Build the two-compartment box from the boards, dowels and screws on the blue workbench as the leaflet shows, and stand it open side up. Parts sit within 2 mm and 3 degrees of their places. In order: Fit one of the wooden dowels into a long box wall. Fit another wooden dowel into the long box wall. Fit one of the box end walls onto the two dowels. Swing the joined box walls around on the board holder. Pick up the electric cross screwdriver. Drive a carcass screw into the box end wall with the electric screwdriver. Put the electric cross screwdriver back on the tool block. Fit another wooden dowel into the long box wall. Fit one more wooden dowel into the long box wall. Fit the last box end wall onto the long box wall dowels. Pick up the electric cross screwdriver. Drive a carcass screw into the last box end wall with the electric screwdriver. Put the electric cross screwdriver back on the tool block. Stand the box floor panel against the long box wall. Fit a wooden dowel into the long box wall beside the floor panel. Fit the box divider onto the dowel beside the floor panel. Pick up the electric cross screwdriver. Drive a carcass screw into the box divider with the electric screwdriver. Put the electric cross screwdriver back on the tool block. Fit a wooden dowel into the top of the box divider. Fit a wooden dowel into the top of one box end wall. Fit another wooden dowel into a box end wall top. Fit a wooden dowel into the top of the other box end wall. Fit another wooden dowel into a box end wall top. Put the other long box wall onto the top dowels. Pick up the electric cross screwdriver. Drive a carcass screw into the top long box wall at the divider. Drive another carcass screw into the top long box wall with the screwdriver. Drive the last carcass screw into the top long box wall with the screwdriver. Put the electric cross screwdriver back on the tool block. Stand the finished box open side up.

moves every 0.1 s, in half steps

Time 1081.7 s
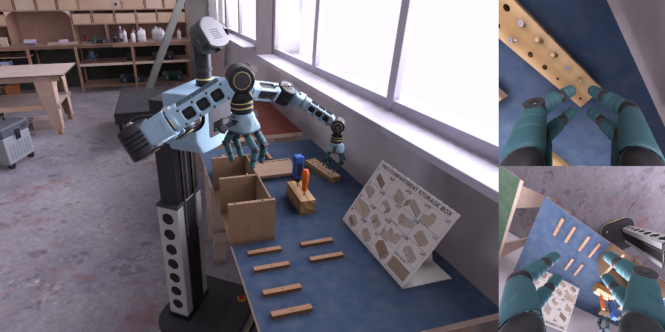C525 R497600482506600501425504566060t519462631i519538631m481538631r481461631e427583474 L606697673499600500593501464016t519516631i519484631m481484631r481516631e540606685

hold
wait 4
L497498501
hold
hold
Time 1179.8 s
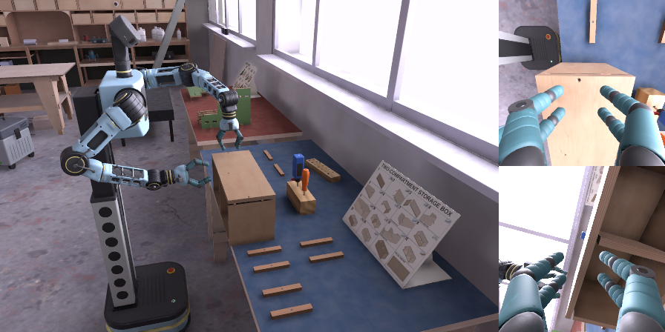C525 R453666595597492523514595472050t519467631i519533631m481532631r481468631e338634554 L476655640500600500597500523050t519533631i519467631m481467631r481533631e426585697

R474476443444492452500
R477468437446492448500
R482464438447492446500e523482453
R487458440448490444500e526486457
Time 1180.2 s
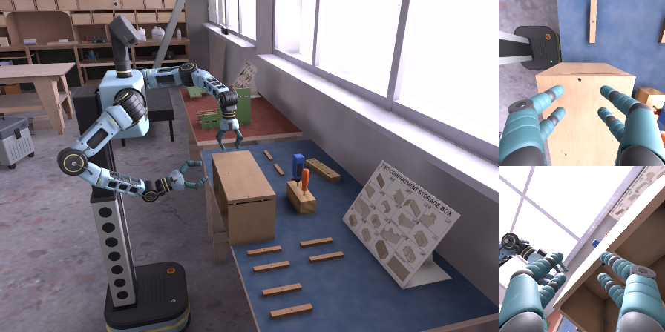C525 R449661586592476532538578449050t519467631i519533631m481533631r481468631e342630544 L476655640500600500597500523050t519533631i519467631m481467631r481533631e426585697

R489456444451488444500e529488459
R492454452455484441500e536494458
R492454461457482440500
R492456473459478441500
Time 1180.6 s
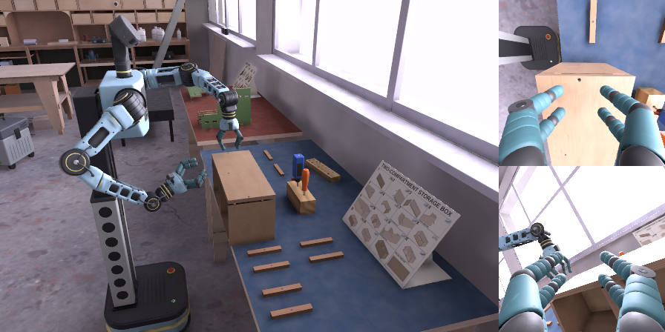C525 R448653577576458550565541436050t519467631i519533631m481533631r481468631e347628537 L476655640500600500597500523050t519533631i519467631m481467631r481533631e426585697

R492460485462476440500
R492466498462474440500
R495472509464472441500
R495480518464470441500
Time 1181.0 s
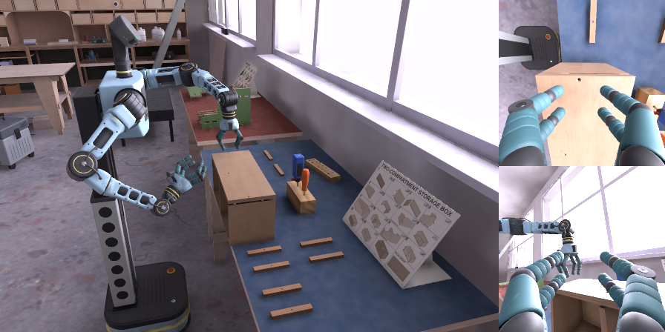C525 R446648577555450567580508441050t519467631i519533631m481533631r481468631e356629531 L476655640500600500597500523050t519533631i519467631m481467631r481533631e426585697

R497486526465468442500
R496490532465468442500
R498492538465470442500
R500494538466470441500
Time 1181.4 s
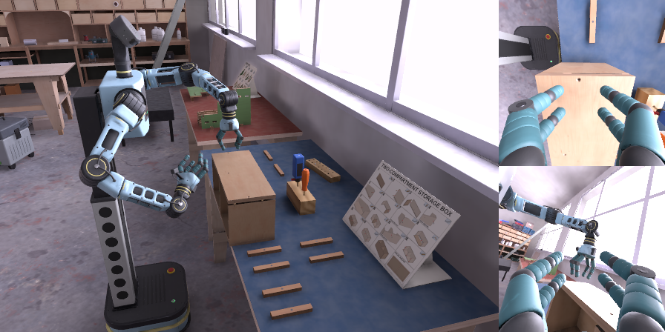C525 R446646583521453586585466460050t519467631i519533631m481533631r481468631e368631528 L476655640500600500597500523050t519533631i519467631m481467631r481533631e426585697

R501496537466470441500
R502496533467472439500
R504494530469472440500
R505494528470472438500e566500495
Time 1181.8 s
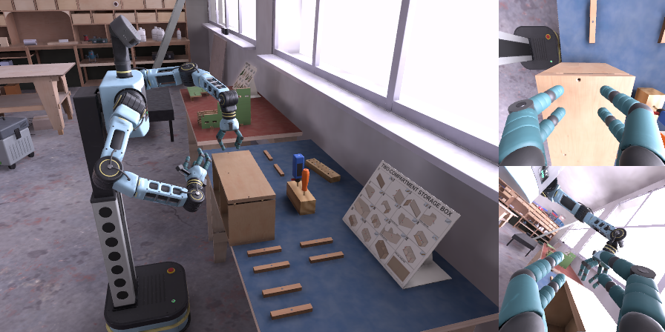C525 R446646588493467594572433482050t519467631i519533631m481533631r481468631e379632526 L476655640500600500597500523050t519533631i519467631m481467631r481533631e426585697

R505492523471472436500
R505492516471474436500
R507490508473474437500
R506488501474474436500
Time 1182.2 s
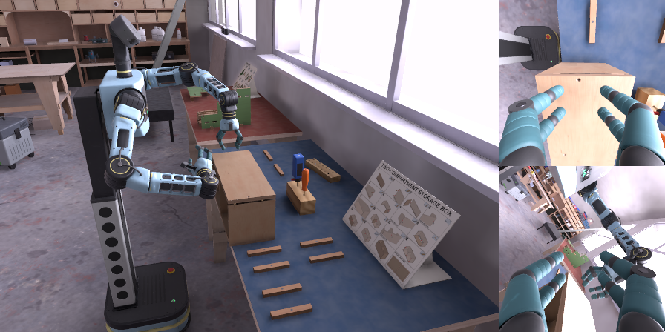C525 R447645591470489595545411504050t519467631i519533631m481533631r481468631e389631525 L476655640500600500597500523050t519533631i519467631m481467631r481533631e426585697

R506488494474474436500
R505488487474474436500
R504488480475472436500
R505488471475470436500
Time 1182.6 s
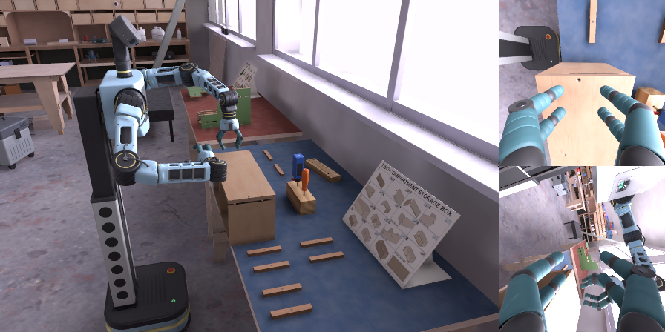C525 R448644588457516589508403522050t519467631i519533631m481533631r481468631e396626522 L476655640500600500597500523050t519533631i519467631m481467631r481533631e426585698

R504488463474470438500
R504490455473470437500
R505492448472468439500e517450482
R507496440471466441500e514448483
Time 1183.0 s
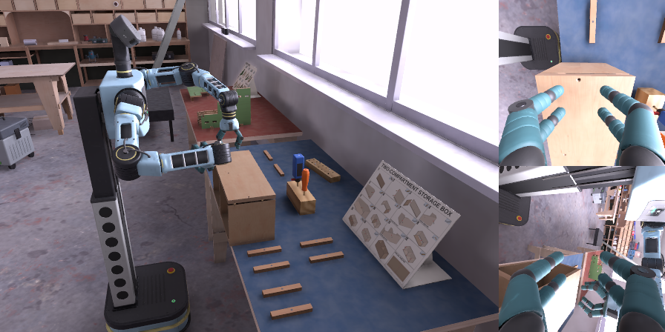C525 R449644580453545576469411534050t519467631i519533631m481533631r481468631e400620520 L476655640500600500597500523050t519533631i519467631m481467631r481533631e426585698

R510498435470464443500e512444482
R516500429470462443500e509448484
R522504426469460444500e508458489
R530506423468458446500e511464492
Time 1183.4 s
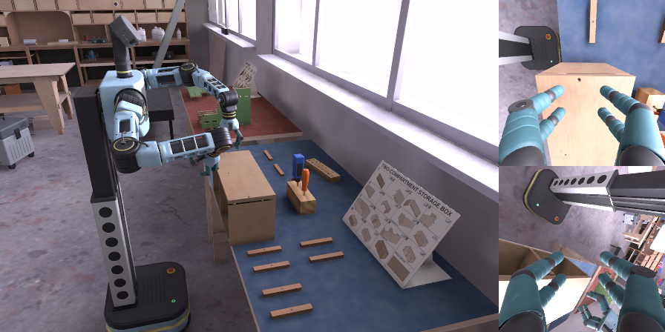C525 R452645567458571557436433537050t519467631i519533631m481533631r481468631e401612517 L476655640500600500597500523050t519533631i519467631m481467631r481533631e426585698

R542510423469458449500e516466495
R555514425469456449500e523458496
R570516431470454450500
R584518441471450452500
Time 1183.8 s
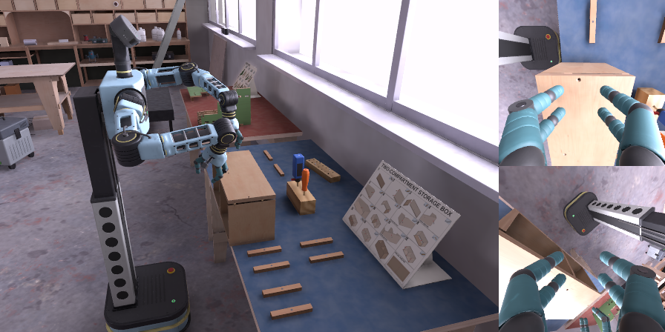C525 R462648555470589534412460527050t519467631i519533631m481533631r481468631e404606517 L476655640500600500597500523050t519533631i519467631m481467631r481533631e426585698

R596518450471448452500
R609520459472446455500
R615520469472446455500 L496500503
R617520482475448459500
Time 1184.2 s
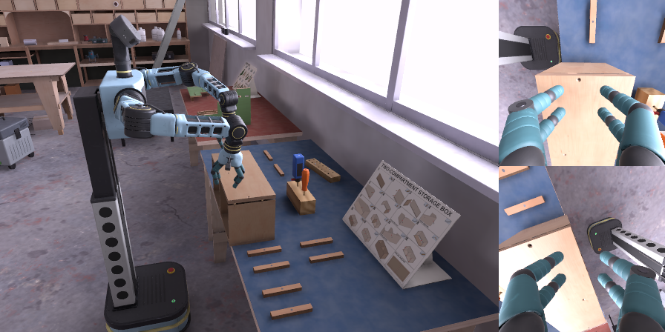C525 R480652547485598513401484502050t519467631i519533631m481533631r481468631e414585519 L476655640500600500597500523050t519533631i519467631m481467631r481533631e426585698

R610518494477450463500
R592516502481458472500
R569512503486468479500
R541508504492482485500
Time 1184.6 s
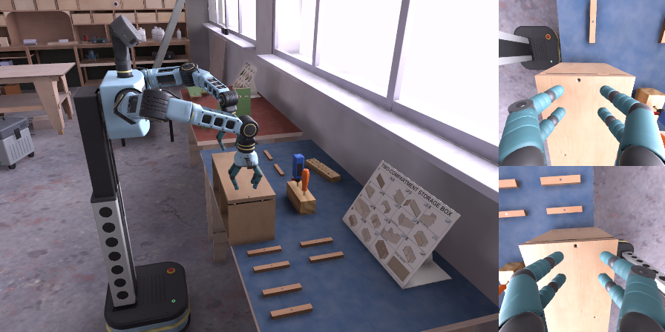C525 R496654547497600501402497479050t519467631i519533631m481533631r481468631e425575528 L476655640500600500597500523050t519533631i519467631m481467631r481533631e426585698

hold
hold
hold
hold
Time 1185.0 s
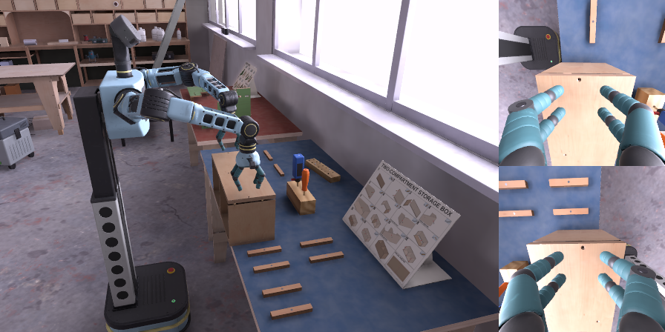C525 R497655547500600500403500477050t519467631i519533631m481533631r481468631e426575529 L475655640500600500597500523050t519533631i519467631m481467631r481533631e426585698

R497498501500500500500
hold
hold
hold
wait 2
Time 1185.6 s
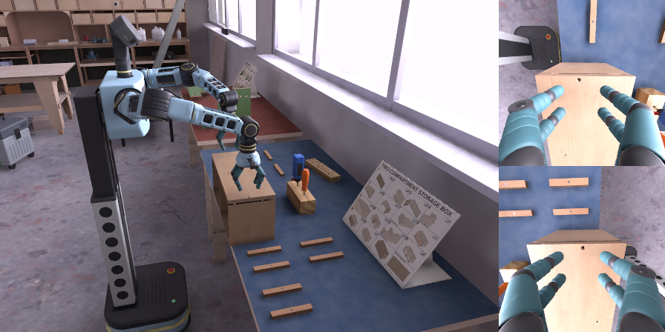C525 R497655547500600500403500477050t519467631i519533631m481533631r481468631e426575529 L476655640500600500597500523050t519533631i519467631m481467631r481533631e426585698

R496518503 L496518503
R498536504 L495536504
R498544504 L495542504
R498536504 L495534504
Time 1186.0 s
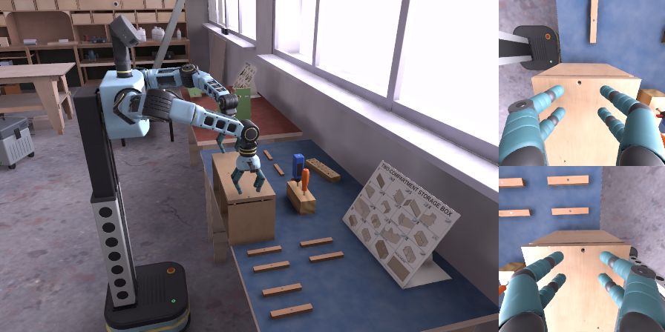C525 R497659547500600500403500477050t519467631i519533631m481533631r481468631e428576530 L475660640500600500597500523050t519533631i519467631m481467631r481533631e426587697

R496524503 L496524503
R496518503 L495518502
R495514502 L495518502
R495518502 L496518503
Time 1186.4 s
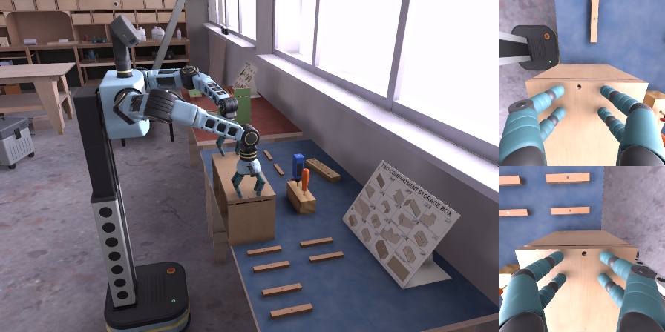C525 R498662547500600500403500477050t519467631i519533631m481532631r481468631e429576531 L475663640501600500597499523050t519534631i519468631m481467631r481533631e426589697

R496524503m500501500 L497524501i500499500
R497528501500500500500 L499526502
R497530501 L499530502
R497534501i500502501m500503501 L501534503t500498500i500497501
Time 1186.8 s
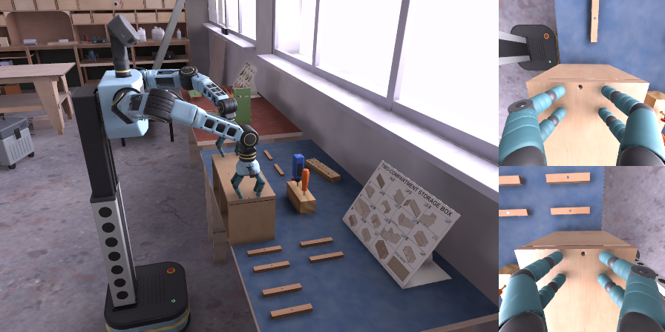C525 R497663547501600500403501477050t519466631i519532630m481531630r481467631e430577531 L475663640501600500597499523050t519535631i519469630m481468631r481533631e426590696

R499534502t499502500r500499500 Lt500497500m500498501
L501532503
Rr500500501 Lt500496500i500496502
Ri500503502m500504502
Rt500503500m500505502 Lt500495500i500495502r500499500
Ri500504502 Lm500497502
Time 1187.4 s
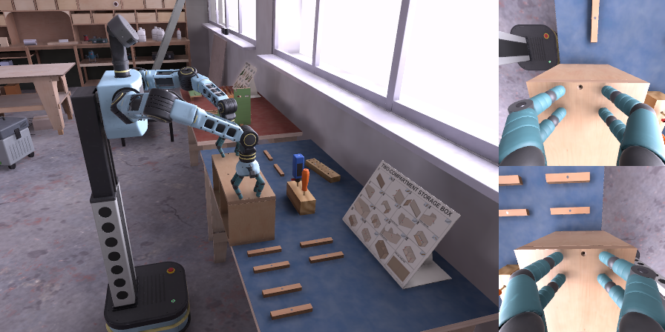C525 R497664547501600500403501477049t518466631i519532630m481531630r481467631e431577532 L475664640501600500597499523050t519535631i519469630m481468630r481534631e426590696

Li500494502
Rm500505502r500499501 Lt500494500m500496502
Rm500505502 Li500493502
Rm500506502 Lt500494500r500499500
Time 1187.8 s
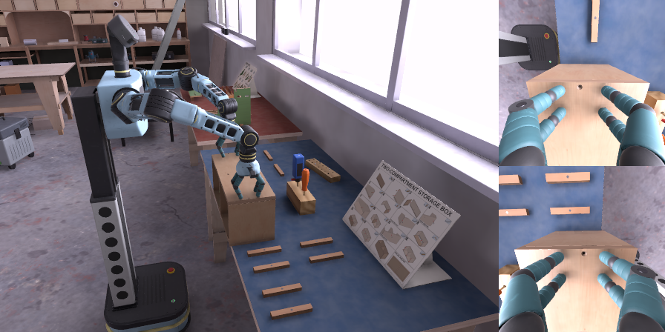C525 R497664547501600500403501477049t518467631i519532631m481532631r481468631e431577532 L475664640501600500597499523050t519535631i519469631m481468631r481533631e426590696

Ri500504501 Lt500494500i500493502
Rr500498501 Lt500493500m500496501
R497532501m500506502 Li500492502
R497536501 L499532502m500496501
Ri500504502m500507502 L499534502
Rt500501501r500497501 L499536502m500496501
R497536501i500505502 Lt500494500i500492502
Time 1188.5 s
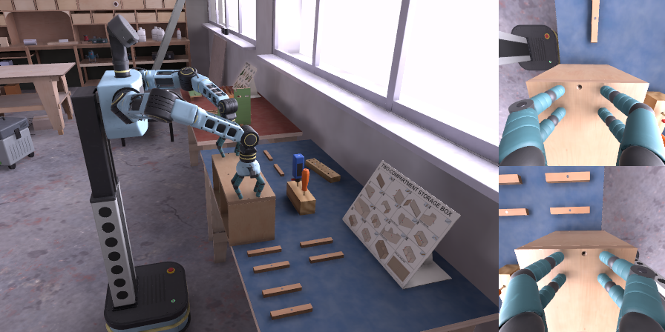C525 R497664547500600500403500477049t518468631i519532631m481532631r481468631e431577532 L475664640500600500597500523049t519533631i519468631m481467631r481533631e426590696

Li500491502
Rt500501500i500505501m500508502
Rt500500499 Lm500495501
Rr500497501
Li500490502r500501500
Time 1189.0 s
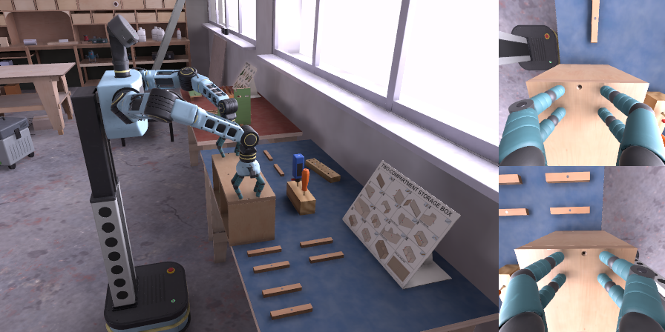C525 R497664547500600500403500477048t519468631i519532631m481532631r481468631e431577532 L475664640500600500597500523049t519533631i519468631m481467631r481533631e426590695

Rt500499500i500506501m500509501
Rr500496500
hold
Rm500510502r500496501 Li500489502
hold
Rt500500501 Lt500494500
R497532501 L499534502i500489501m500495501
R497520501i500507502 L499520502
R497504501m500511502e488504489 L499502502
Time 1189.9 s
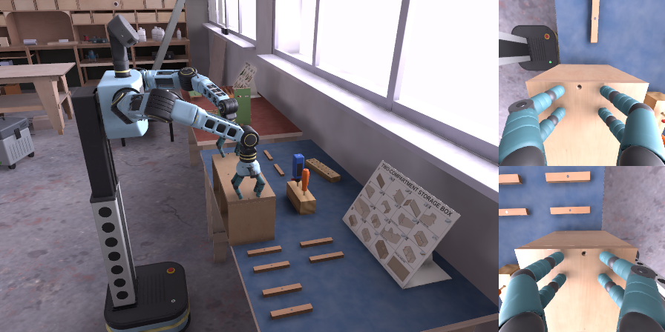C525 R497664547501600500403500477049t519467631i519533631m481532631r481468631e431577532 L475664640500600500597500523049t519533631i519468631m481467631r481533631e426590695

R497488501t500499500r500495501e484502487 L497482501i500489502
R495472502i500506501 L495460502t500498500i500487500m500493500r500503500
R492450502m500506500 L489432512498502499500t500503500i500498500m500495500
R489432503i500497499m500496499r500501500 L480416528498508499500t500507500i500505499m500500499
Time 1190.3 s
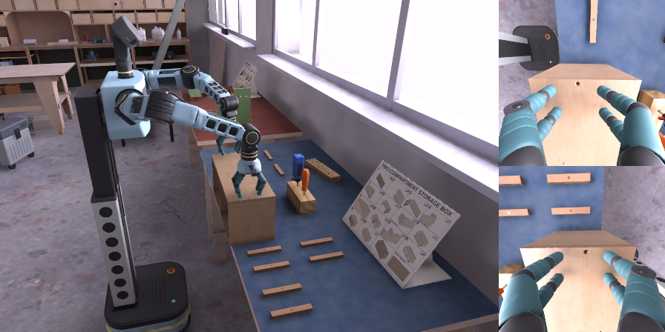C525 R498662547500600500403500477055t519467631i519538633m481541633r481464632e428577530 L476661640500600500597500523057t519529631i519456632m481462632r481534631e426587698

R490436501i500495499m500492499r500503499 L469432570500520500500t500506500i500508499m500503499
R494450503i500495499m500492499 L460456606500530500500t500504500
R498470504i500497499m500495499 L456480631500538500500m500502500e467468623
Rr500501500 L454490639500540500500
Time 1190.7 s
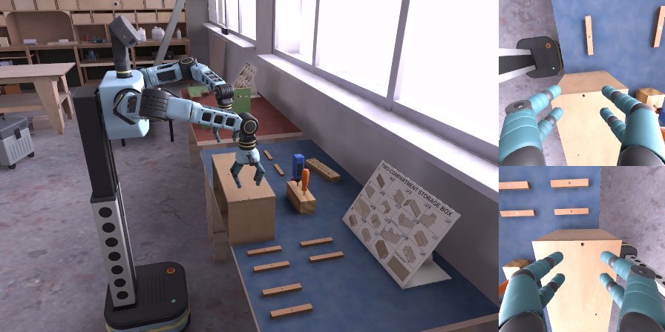C525 R497651547501600500403501477051t519466631i519534631m481534632r481466631e425574529 L470650654501600500600499509056t518535631i519463631m481463631r481536631e422580714

L453494627502538501500
L457494609501534503500
L466496584501526503500
L475496562501518503500
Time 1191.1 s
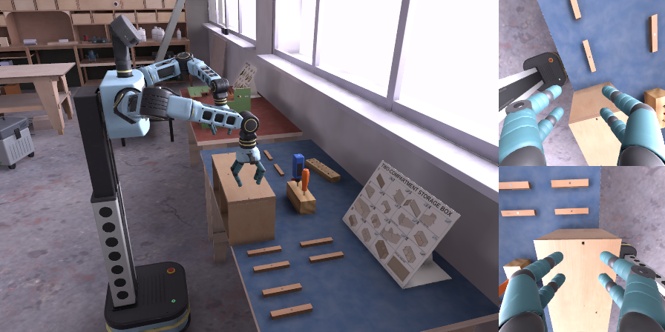C525 R497651548500600500403500477050t519466631i519533631m481533631r481466631e425574529 L465649671502600499600498491056t518536631i519464631m481464631r481536631e415577731

L485498540
L493500521502506501500
hold
hold
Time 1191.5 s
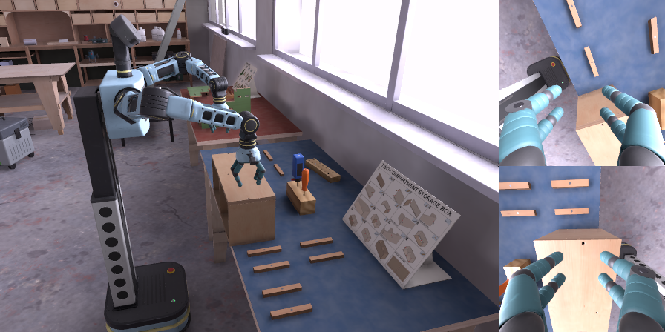C525 R497651547500600500403500477050t519466631i519533631m481533631r481467631e425574529 L463648678501600500599499485056t518536631i519464631m481464631r481536631e412577735

hold
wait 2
L497502501
L497504501
hold
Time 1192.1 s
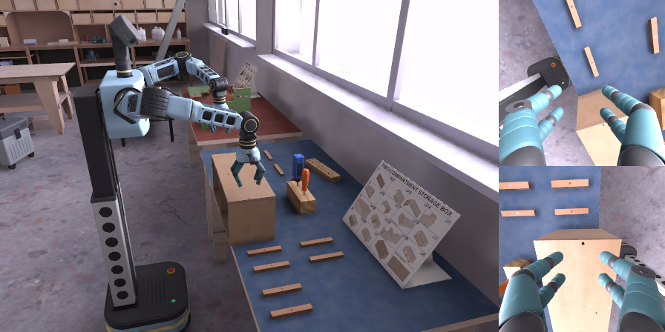C525 R497651547500600500403500477050t519466631i519533631m481533631r481467631e425574529 L463648678501600500599499485056t518536631i519464631m481464631r481536631e413577734

L497502501
hold
hold
B502500499
B506499496
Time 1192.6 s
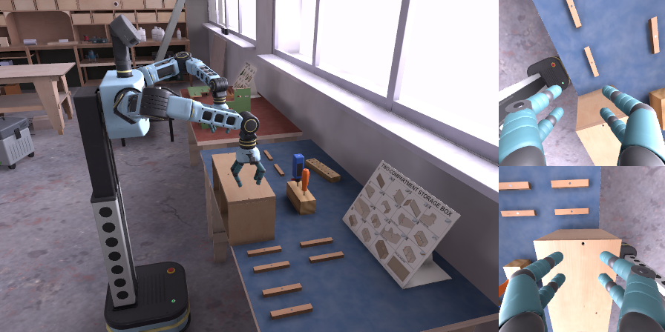C525 R497651547500600500403500477050t519466631i519533631m481533631r481467631e426574529 L463649677501600500599499484056t518536631i519464631m481464631r481536631e413577734

B514498491
B521496485
B529495481
B535493477
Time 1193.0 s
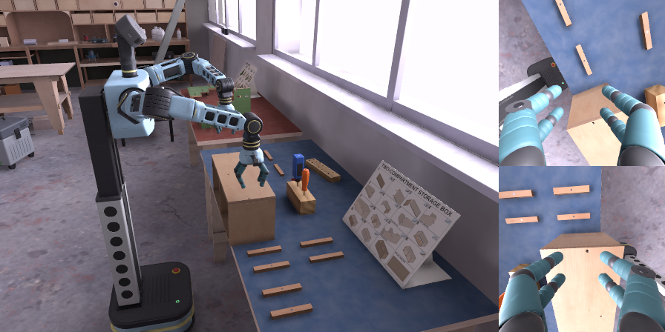C525 R502651543501600500402501481050t519466631i519533631m481533631r481467631e430574527 L472649674501600500598499481056t518536631i519464631m481464631r481536631e425578732

B541492473
B545491469
B549491467
B552490465
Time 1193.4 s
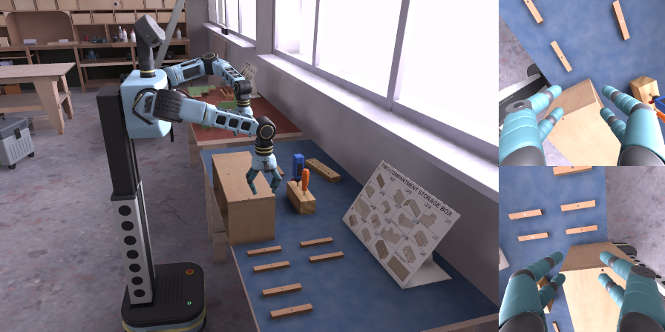C525 R512651531500600500401500490050t519466631i519533631m481533631r481467631e439574521 L494649664501600500596499472056t518536631i519464631m481464631r481536631e452577727

B554489463
B555489463
B555489463
B554489464
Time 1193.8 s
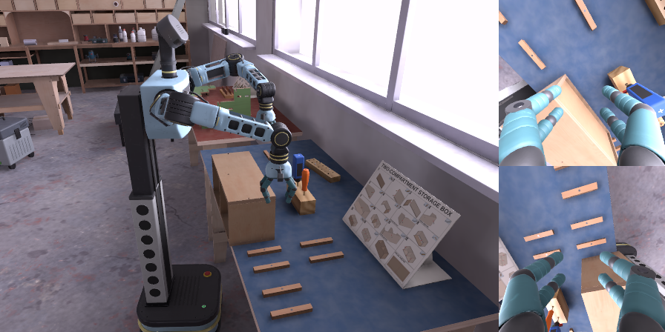C525 R524651515500600500400500500050t519466631i519533631m481533631r481467631e449574514 L520649650501600500593499462056t518536631i519464631m481464631r481536631e484577717

B551490465
B548491467
B544492470
B539493474
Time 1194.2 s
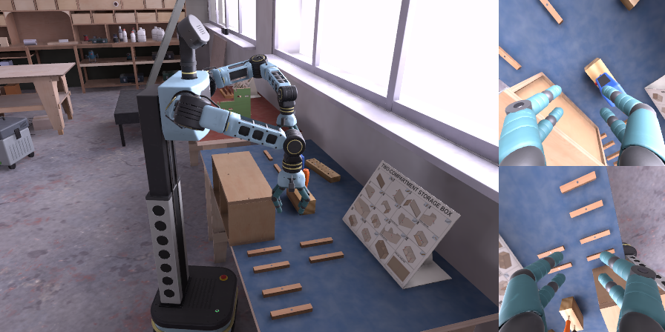C525 R532651500500600500401500510050t519466631i519533631m481533631r481467631e458574506 L542649635501600500588499453056t518536631i519464631m481464631r481536631e512577705

B534494477
B527495481
B520496486
B513498492
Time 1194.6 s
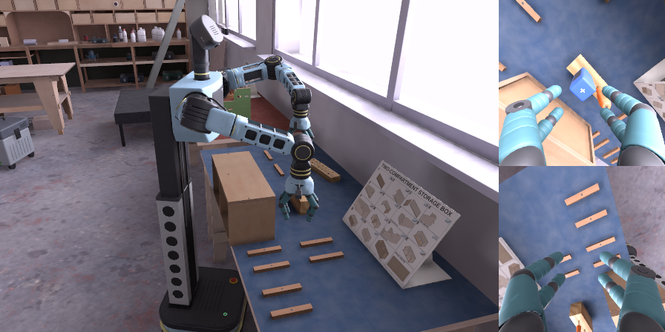C525 R536651492500600500401500515050t519466631i519533631m481533631r481467631e462574501 L553649625500600500586500449056t518536631i519464631m481464631r481536631e528577697

hold
hold
hold
hold
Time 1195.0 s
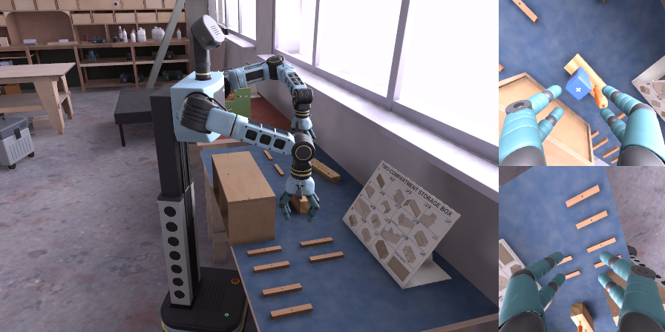C525 R537651491500600500401501516050t519466631i519533631m481533631r481467631e463574501 L554649624501600500585499448056t518536631i519464631m481464631r481536631e530577696

hold
hold
L498512504
L493522508500500500500
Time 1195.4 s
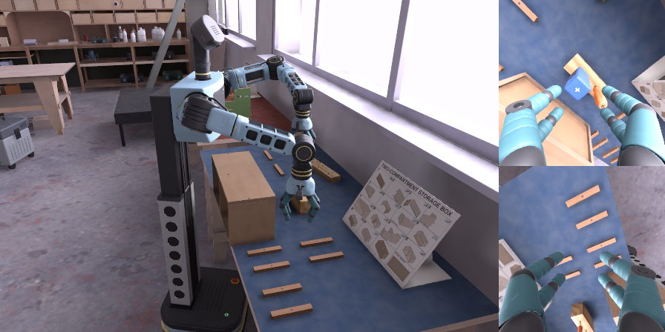C525 R537651490500600500401500516050t519466631i519533631m481533631r481467631e463574501 L555649624500600500585499448056t518536631i519464631m481464631r481536631e530578696

L490526510
L491524509
L494516506
hold
